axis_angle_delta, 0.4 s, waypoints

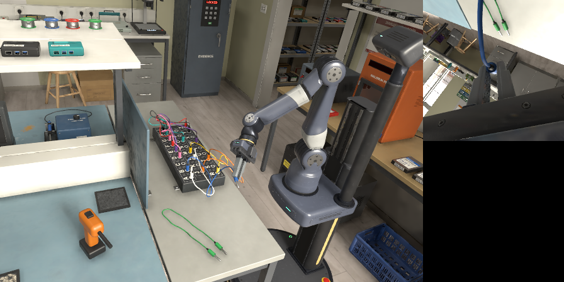R 437 42 198, 54 59 -60, -73 -4 -68, 12. Base. Camera 997 852 924, -40 -75 -52, -91 41 12

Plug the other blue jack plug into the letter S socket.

position: -7.3 -5.6 0.3; rotation: -0.81 -0.55 0.20 25.9; gripper: 0.0
base: 0.0 0.0 0.0
